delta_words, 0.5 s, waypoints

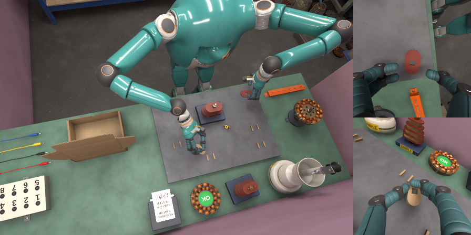R 191 989 214, 51 64 -58, -59 -22 -77, 10, tips 0 -14 144, 12 3 141, -12 24 147. L 456 1004 520, 0 100 0, 3 0 100, 50, tips 0 35 132, 12 -33 132, -12 -32 131. Base. Camera 1062, 8 94 34, 100 -8 0

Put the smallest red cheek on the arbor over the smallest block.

R right 18 up 39 away 61 ccw 22 close 10t500506498i500506502m500483495 L near 1 close 1t500499499i500500500m500499500 B500500500
